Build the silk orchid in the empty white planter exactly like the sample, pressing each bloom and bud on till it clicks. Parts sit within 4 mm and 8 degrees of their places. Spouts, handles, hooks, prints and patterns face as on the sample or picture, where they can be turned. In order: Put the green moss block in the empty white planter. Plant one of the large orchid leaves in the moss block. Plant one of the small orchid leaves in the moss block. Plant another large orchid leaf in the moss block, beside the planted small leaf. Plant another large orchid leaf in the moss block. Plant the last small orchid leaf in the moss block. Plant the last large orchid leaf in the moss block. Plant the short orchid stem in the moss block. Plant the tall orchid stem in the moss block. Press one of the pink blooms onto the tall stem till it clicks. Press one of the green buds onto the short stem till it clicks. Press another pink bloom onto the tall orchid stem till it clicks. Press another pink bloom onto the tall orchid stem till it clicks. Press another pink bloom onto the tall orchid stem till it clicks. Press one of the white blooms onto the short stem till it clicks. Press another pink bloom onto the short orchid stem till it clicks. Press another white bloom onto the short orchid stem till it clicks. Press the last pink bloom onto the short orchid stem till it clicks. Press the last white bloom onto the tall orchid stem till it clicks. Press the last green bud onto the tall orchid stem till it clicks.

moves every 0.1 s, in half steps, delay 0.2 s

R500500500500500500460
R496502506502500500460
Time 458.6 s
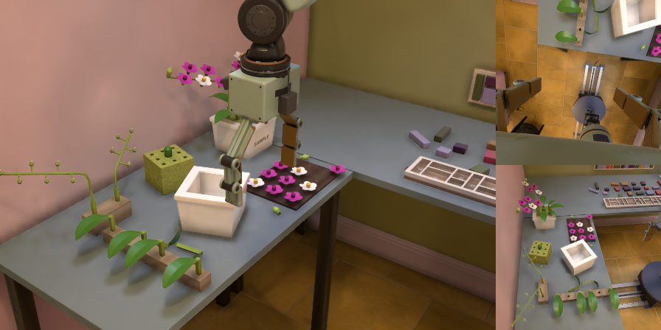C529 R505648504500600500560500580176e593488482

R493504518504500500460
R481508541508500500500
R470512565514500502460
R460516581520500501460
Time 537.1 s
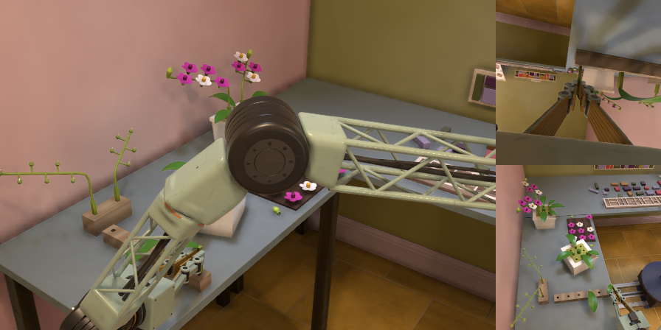C529 R468707519547520586412499548006e504600452

R496498496504496500500
R494498492506490500500
R494502490506488500500
R498508492504490500500
R498512498
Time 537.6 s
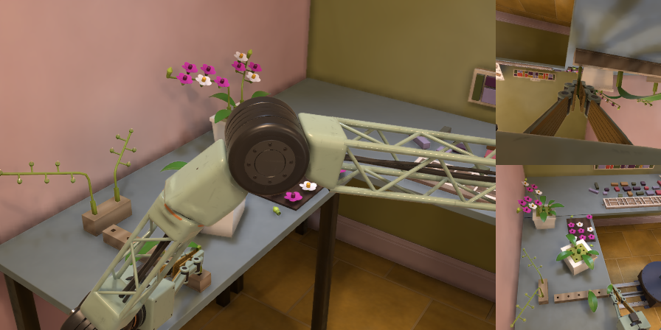C529 R467707518544518588411498545006e504600450

R500512500
R500512502
hold
hold
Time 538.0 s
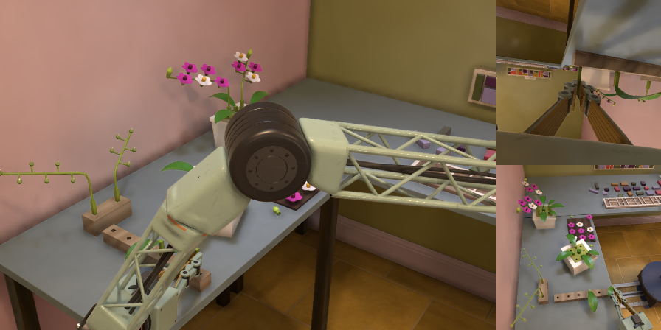C529 R467708517541516590409497542006e504601449

R500506502
R500498502
R500494502
R500490500
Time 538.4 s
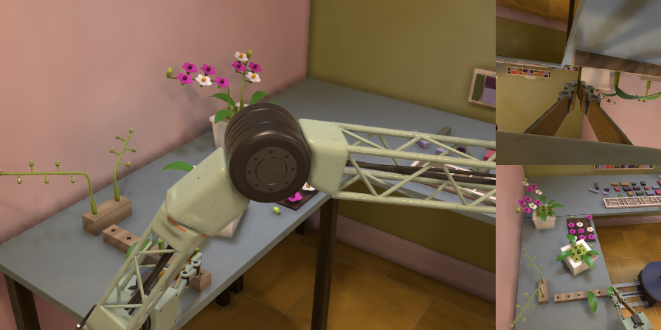C529 R467708517541516590409498542006e504601449

R500492500
hold
hold
hold
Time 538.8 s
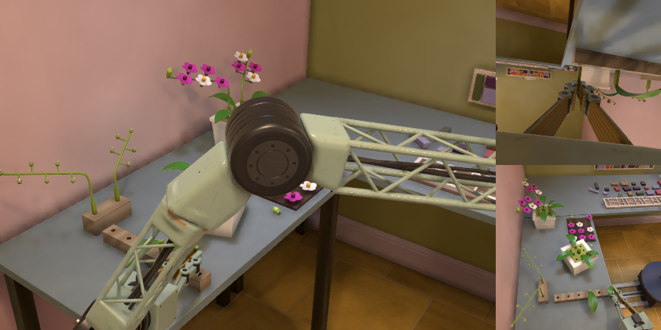C529 R467706518541517590409497542006e504599449

R502508500
R502514500502502502500
R500518500
R500514500
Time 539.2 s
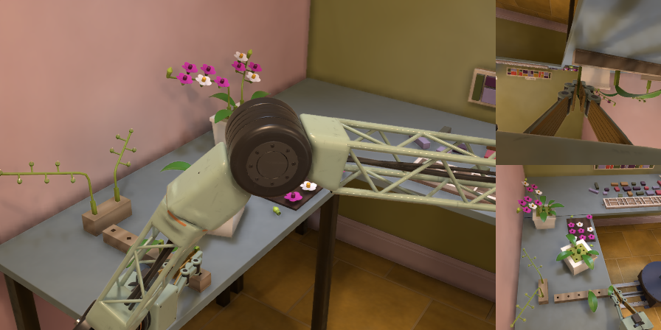C529 R467708518541517589410497542006e504600449

R500516502
hold
hold
R500508502
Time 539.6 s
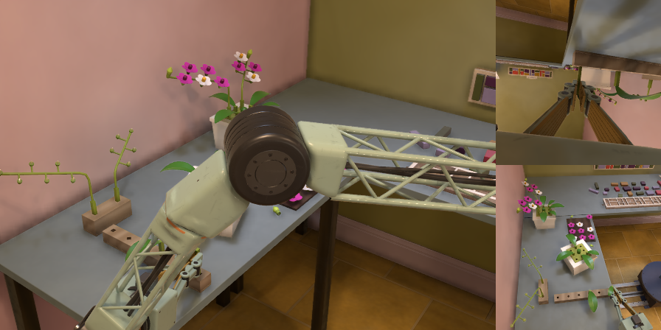C529 R467708517542515590410496543006e503603449

R500502502
R500496502
R500492502
hold
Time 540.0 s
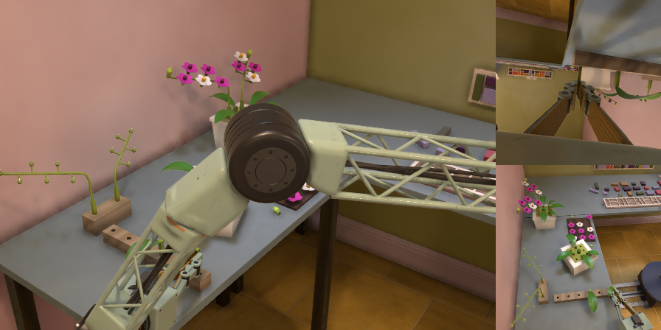C529 R467708518542516589410496543006e504600449

hold
hold
R500506502500500498500
R500510502
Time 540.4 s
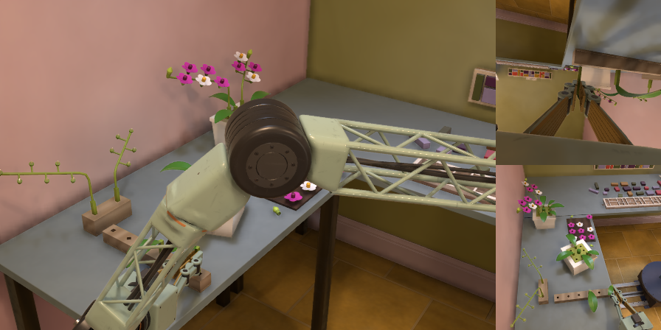C529 R467707518542517589410496543006e504600449

R500514502500502498500
R500514500
hold
hold
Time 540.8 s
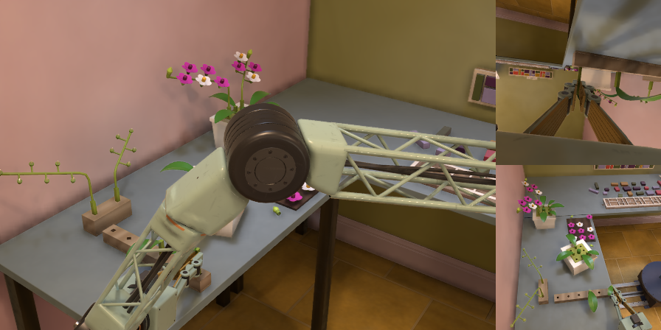C529 R467709518543516589410498544006e503603450

hold
hold
R500508500
R500518500
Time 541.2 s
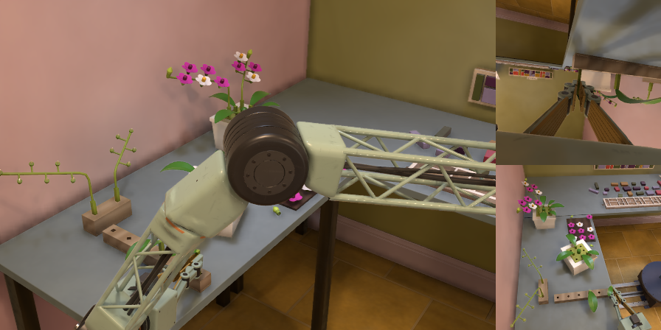C529 R467710518543516589410498544006e503603449

R500526500
R498528500500498500500
R498522500
R498522500
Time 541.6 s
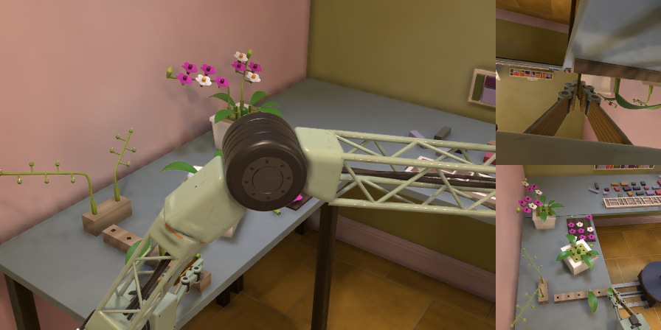C529 R467713518543516589410497544006e502607449

hold
R500516500
hold
hold
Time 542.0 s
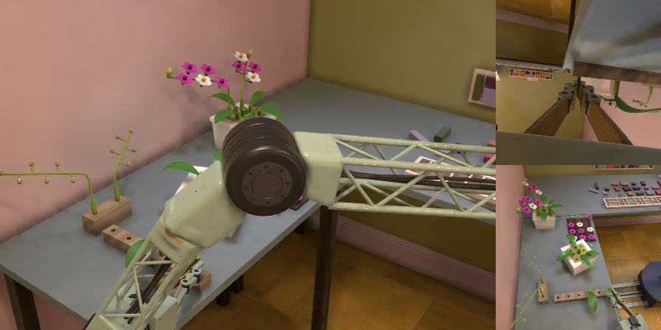C529 R467715518543516589410497544006e502608449

R500506498
R500500498500500500510
hold
hold
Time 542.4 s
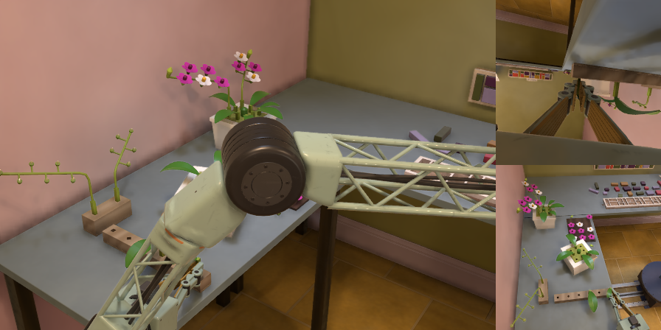C529 R467715518543516589410497543006e502608449

hold
hold
hold
R494498488
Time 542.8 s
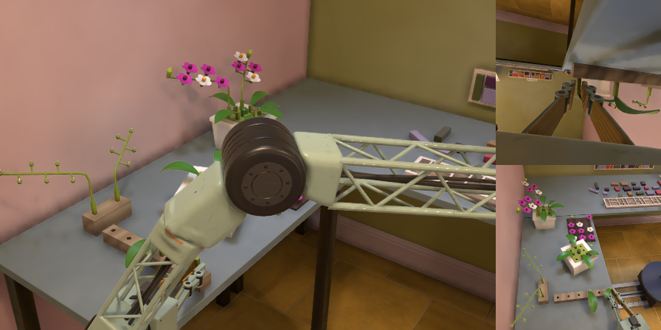C529 R467715518542516589410497543016e502608449

R485494472498500500506
R475490449492500504500
R470484435484500510500
R468476427476500517500
R470470431471500519500
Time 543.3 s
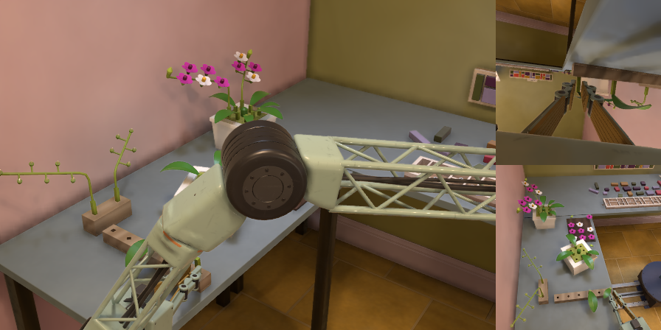C529 R463714511542520588410497544022e503605444

R476458441465500521500
R483448452463502523500
R493434472465502521500
R502430492465502521500
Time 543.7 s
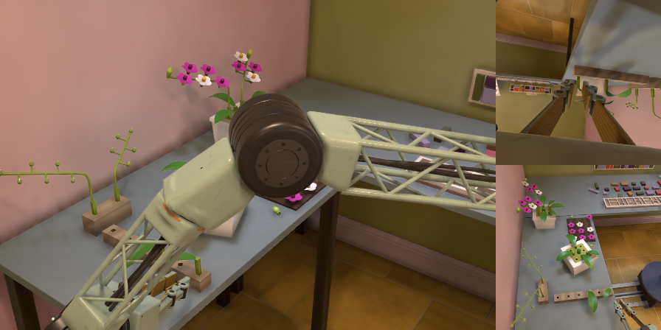C529 R458707497538542583410494544022e509584440

R512428512467504519500
R521424529467504519500
R527432545466504517500
R536438563465504519500
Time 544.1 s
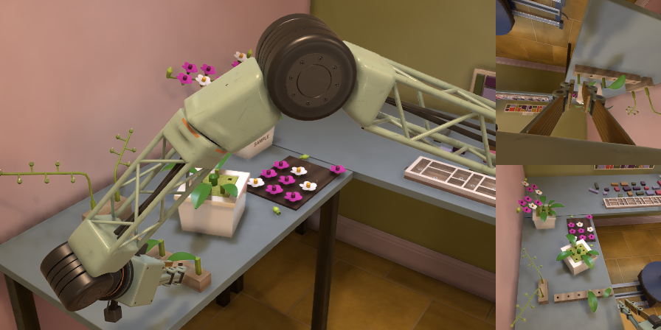C529 R459693496530564571411491546022e521555448

R536456571465504519500
R534476571463504519500
R530494563463504519500
R526508557463504519500
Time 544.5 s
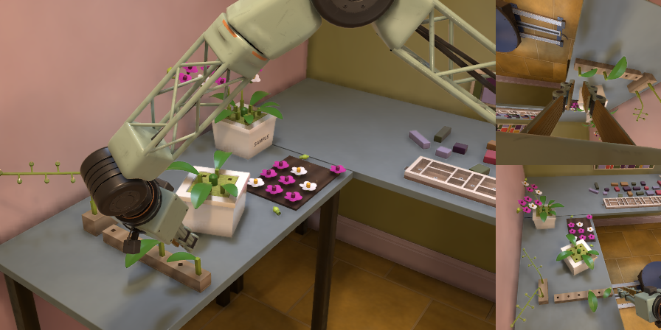C529 R465682509521582554413490549022e536531466

R521516547465504519500
R517520540465502519500
R515524534463502521500
R513526530463504521500
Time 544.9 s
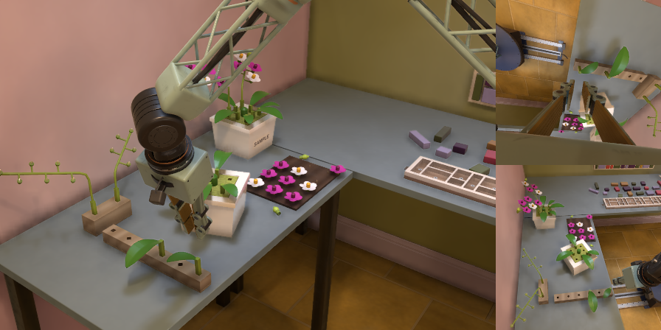C529 R470684520510594531416492553022e546521483

R511528528463504519500
R511528524463502519500
R511530522463502519500
R509532520463502519500
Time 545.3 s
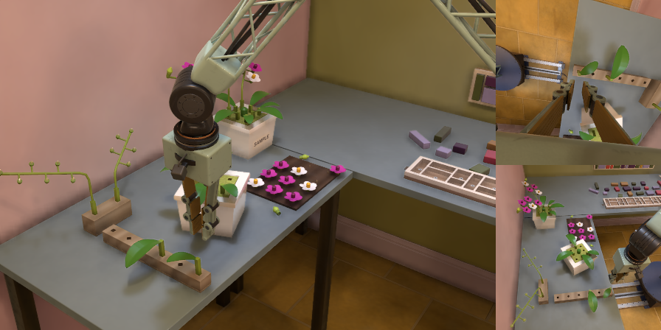C529 R473689526498600507418494556022e552519499

R506536516462502517500
R504538514464502517500
R502536510470502515500
R500530502478502511500
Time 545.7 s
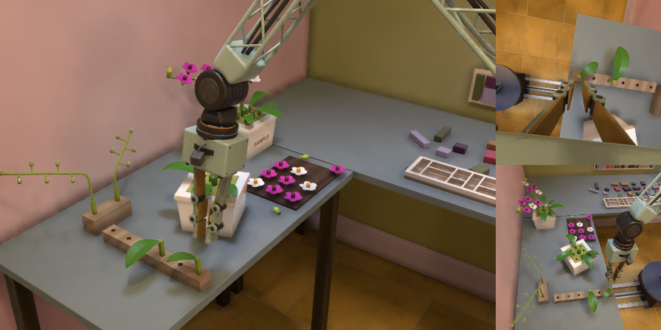C529 R475696530485598484419498559022e555523515

R498520498488500506500
R498512498
R500502498498500502500
hold
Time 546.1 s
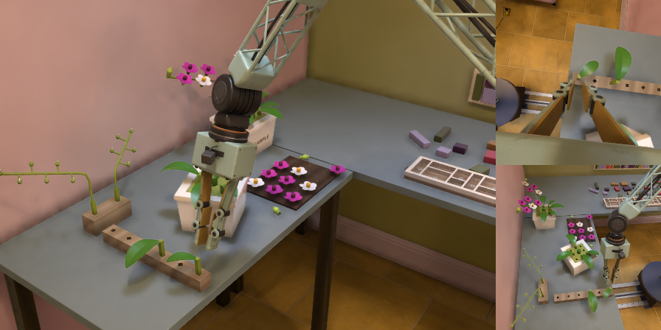C529 R474701531479594472420500560022e554527522

R500500498
R498504496500500498500
R496516492500500496500
R494528490500500494500
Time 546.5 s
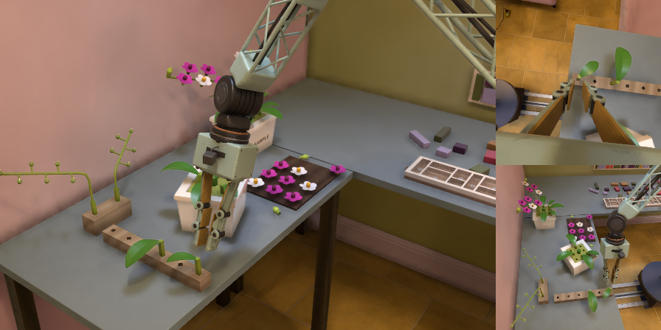C529 R475702531479593471420500560022e554527522

R492538488
R492536488500500496500
R494528492
R498516494
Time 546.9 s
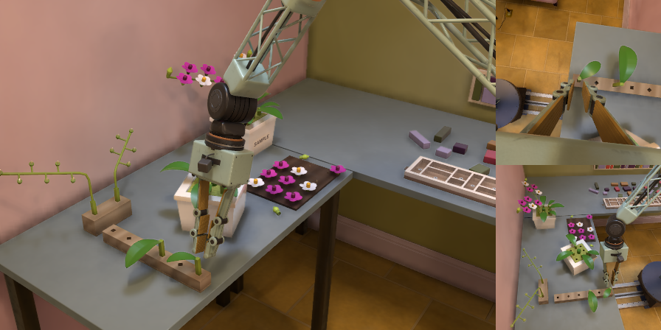C529 R473707529482594471420503560022e549532522

hold
R500500500
hold
R500500500500500500478
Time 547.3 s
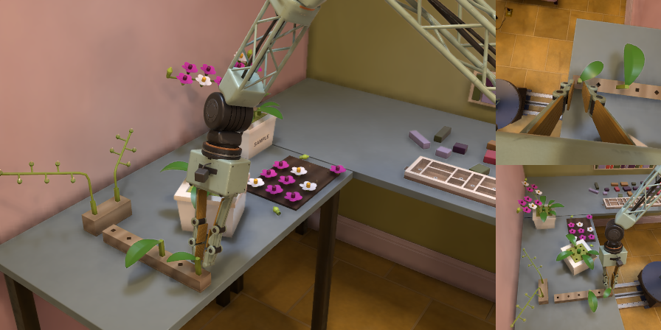C529 R473710527483594471420503560022e547534522

hold
R500500500
hold
hold
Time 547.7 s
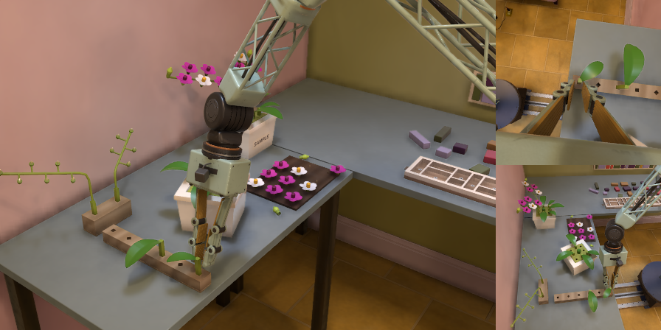C529 R473710528483594471420503560011e547534522

hold
hold
hold
R500486500
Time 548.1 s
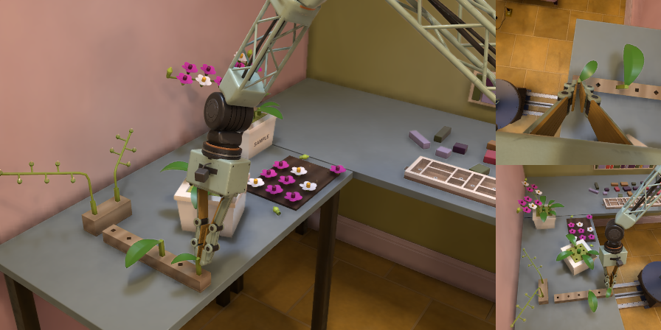C529 R473710528482594471420503560006e547534522

R500468500
R500444500502504500500
R500434502502508496500
R502430506502520492500
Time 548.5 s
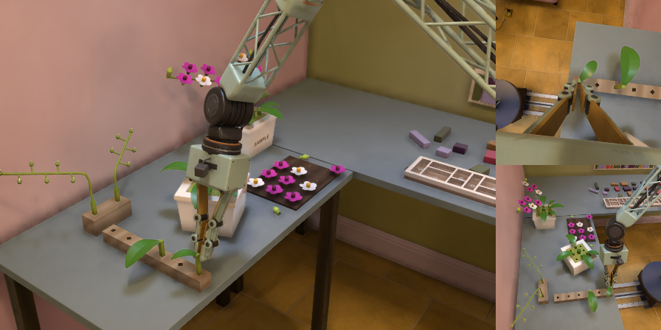C529 R472705528482594472421503561006e550530520

R502438512502530488500
R505446518504536488500
R505450526504538488500
R507452532504540488500
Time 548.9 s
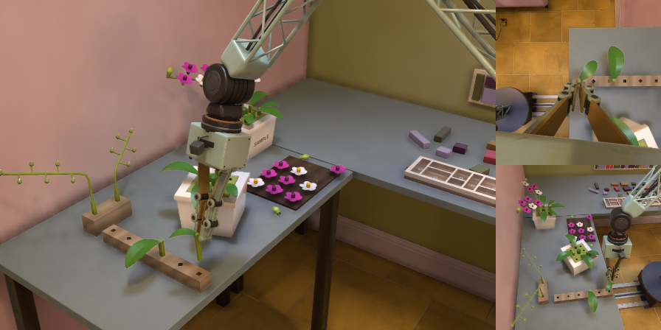C529 R473691530483596477434506575006e557521516

R507456536506538490500
R507458540506538492500
R507458544508540492500
R509458550506540494500
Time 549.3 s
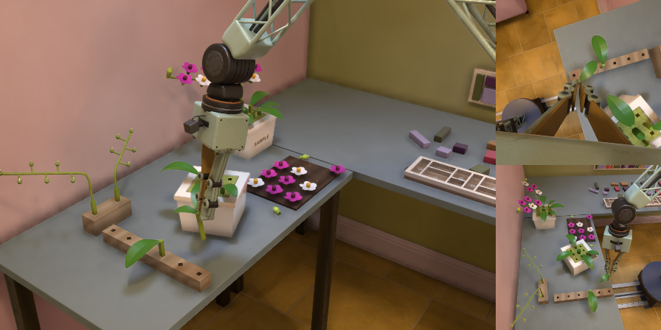C529 R475682537484597484457508590006e562515514

R514460554506538494500
R518462566508538496500
R520460575508540496500
R522464583508540496500
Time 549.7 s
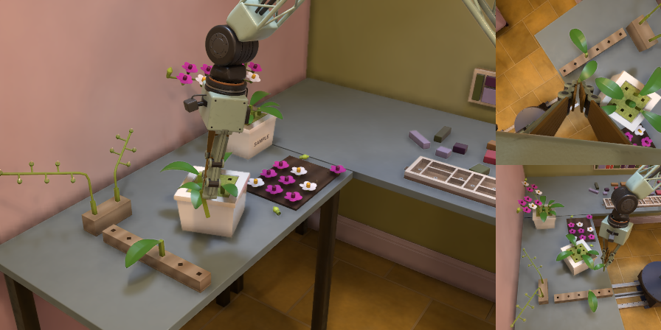C529 R477674548484598492485505599006e568511514

R523470589506540494500
R522480583506540494500
R518490572506540496500
R514500556506540496500
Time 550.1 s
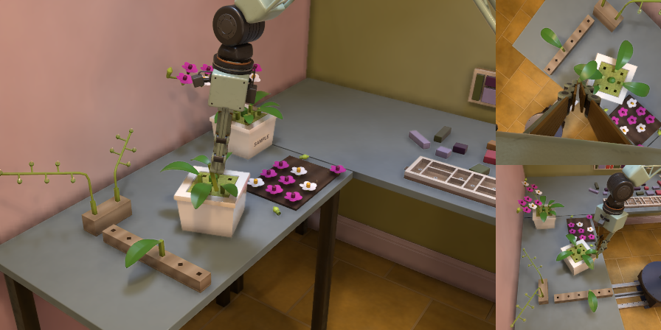C529 R482667566486599499513503599006e572509518

R509502544508538496500
R507504536508538496500
R505506532508540496500
R505508528506540496500
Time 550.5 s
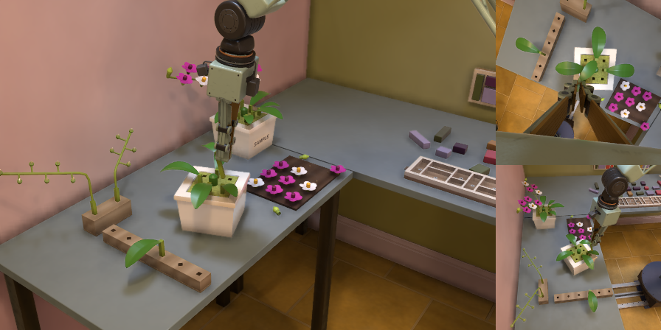C529 R484667576489599506540499592006e572511521

R503508524506540498500
R503506522508540498500
R501506520508540500500
R501508518508540500500
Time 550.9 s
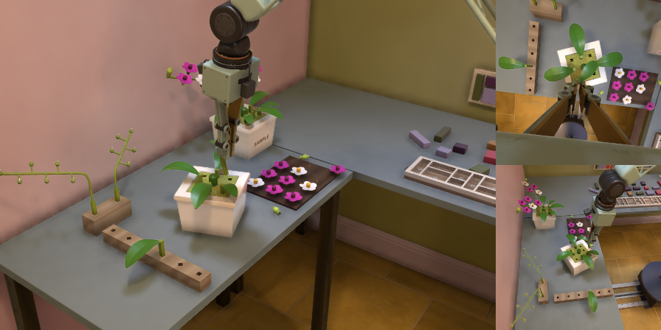C529 R485668581494599512565495576006e570513522

R503508518508540502500
R503508518508540502500
R501508518508540502500
R500510516510540502500
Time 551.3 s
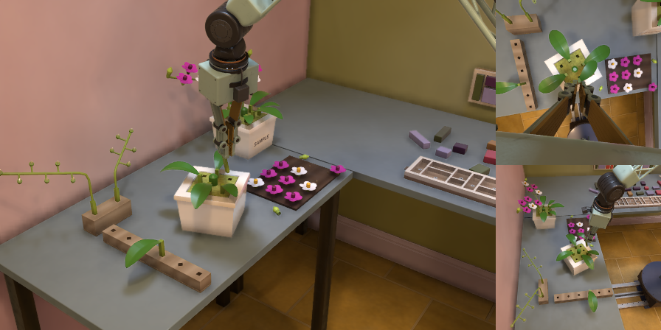C529 R485670585497598518584492554006e567514521

R500510516510538502500
R500510516510538504500
R500510516510538504500
R500512514510538506500
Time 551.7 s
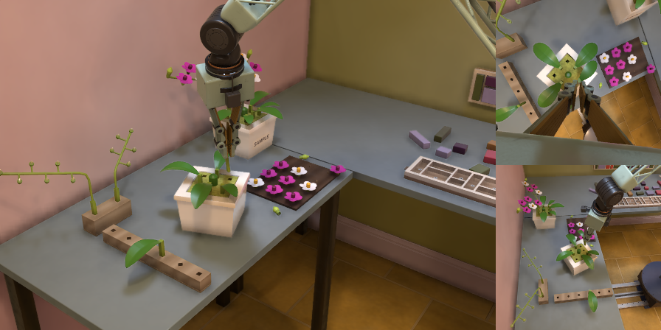C529 R485672588502597524596492528006e564517521

R498514514512538506500
R498516514512538506500
R498516512512538506500
R500518512512536506500
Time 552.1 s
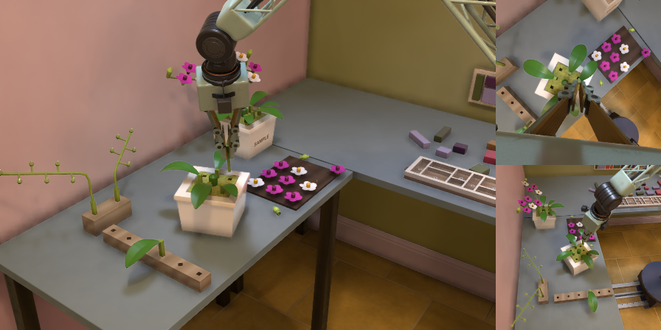C529 R485675591505595530600494501006e561520521

R500522510510532506500
R500524508508522506500
R502520504504512504500
R502510500502504502500
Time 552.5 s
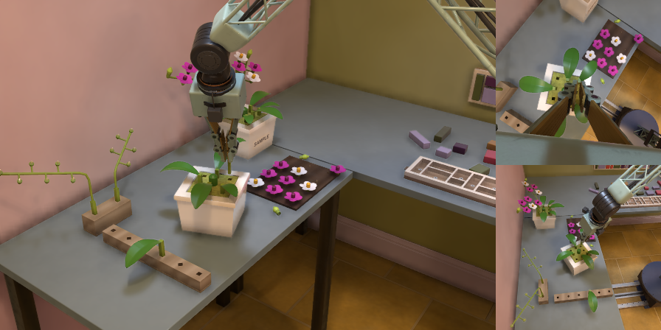C529 R485679593509594534598499478006e557524521

R500504500
hold
hold
R500506502500502500500
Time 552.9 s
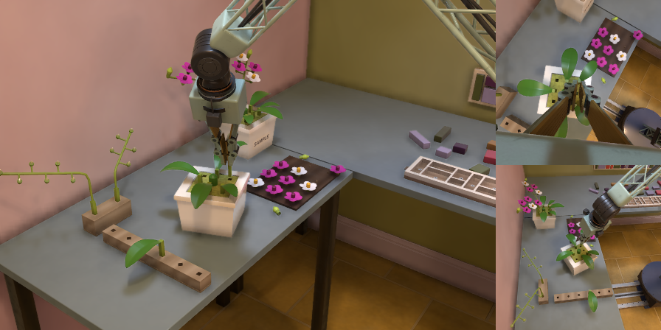C529 R485680594509593535597500476006e556524521

R500512502
R500518502500502502500
R500518502
R500512500
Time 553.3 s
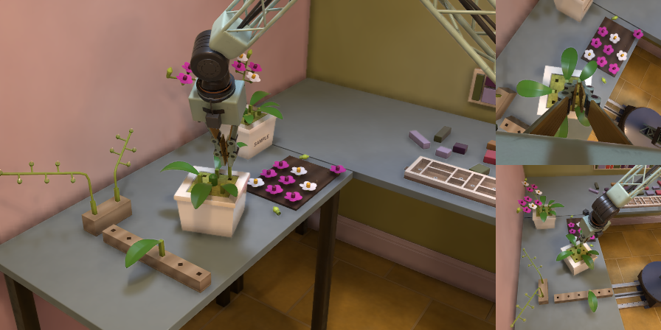C529 R485682594509593535597500475006e556525522

R500508500
R500504500
hold
hold
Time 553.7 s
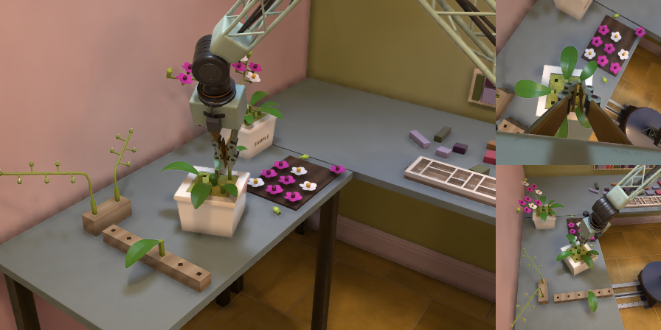C529 R485684594508593535597501475006e555526522

R500516500
R500532500
R500548500
R500550500
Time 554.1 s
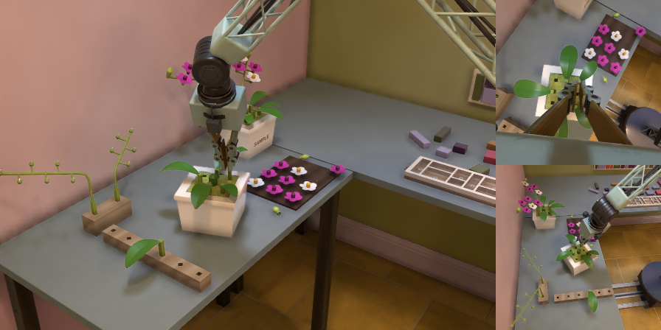C529 R485687594508593535597501475006e554527523

R500544500500500500500
R500532500
hold
hold
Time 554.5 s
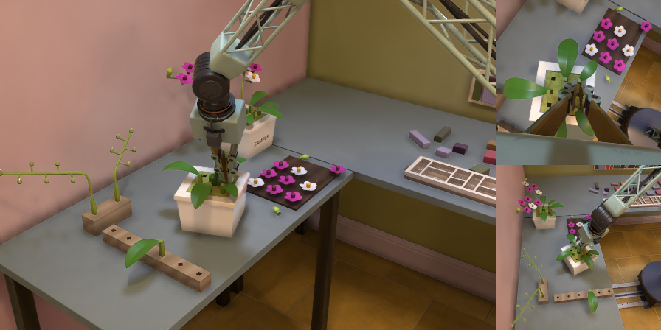C529 R485694594509593535597500474006e551532524

R500504500
hold
R500504500500500500510
R500504500500500500509
hold
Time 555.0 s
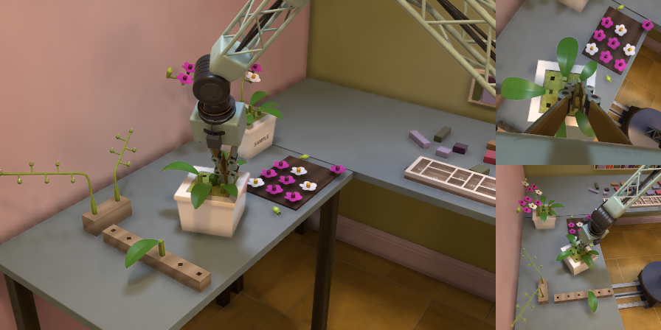C529 R485695594509593535597501475006e551532525

hold
hold
hold
R500490496
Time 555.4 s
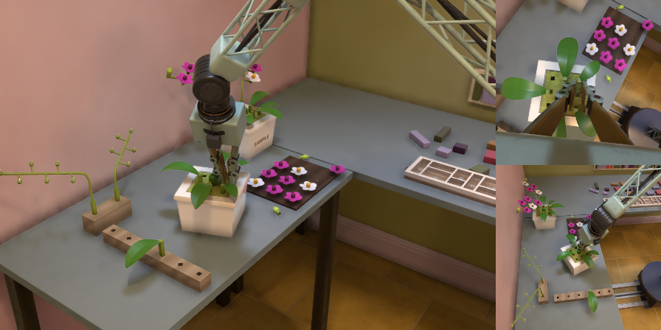C529 R485695594509593535597501475014e551532525

R498474490500500500507
R495456482500502500500
R491448474
R477450459504508496500
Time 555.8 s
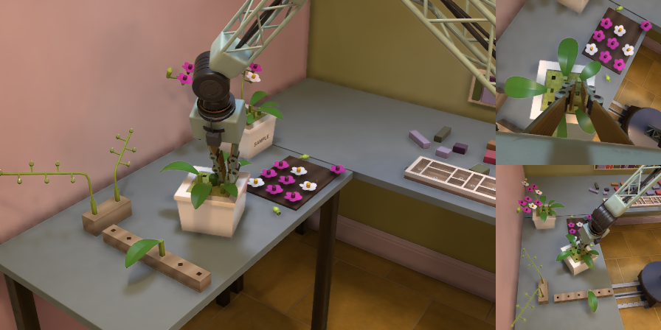C529 R485690592508593535597501474015e552529523

R458458441506514494500
R440468424506518494500
R434476414506516494500
R429484408508516494500
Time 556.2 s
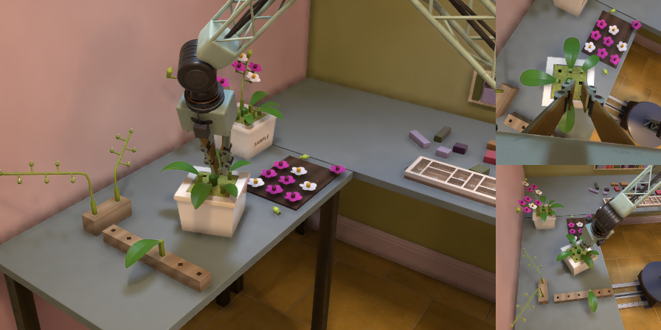C529 R477681581513592537594500467022e549528513

R427492406508516494500
R425502406508514496500
R427512408508514496500
R429528410508516496500
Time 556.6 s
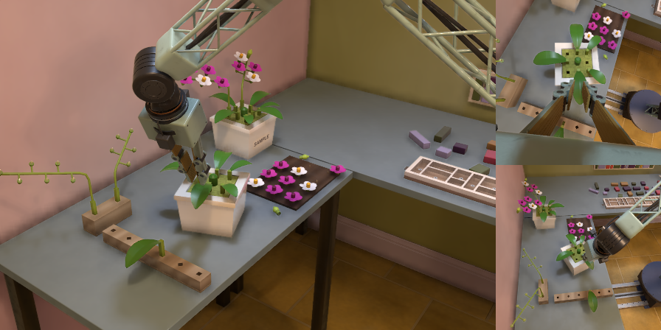C529 R463679562521589540590498456022e538535501

R434544414510516496500
R440558424510516496500
R448566435510514496500
R463566455508512498500
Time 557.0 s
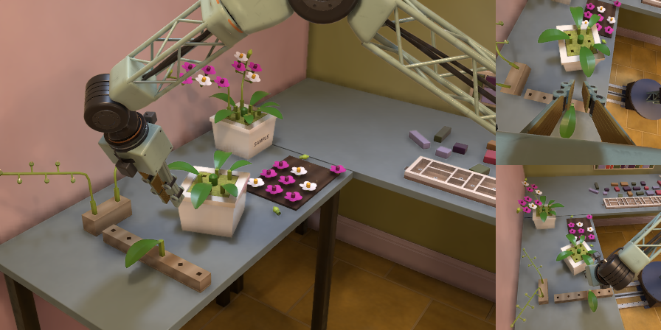C529 R450686545529586542584498446022e524551490

R475558471506508500500
R490542488504506500500
R498530498
hold
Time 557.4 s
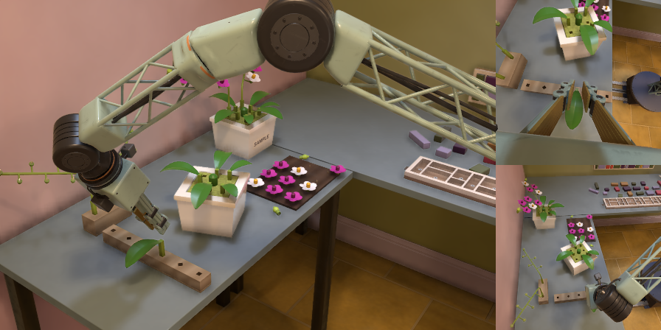C529 R444697538534583544580499440022e516566486

R500504500
hold
hold
R504510506
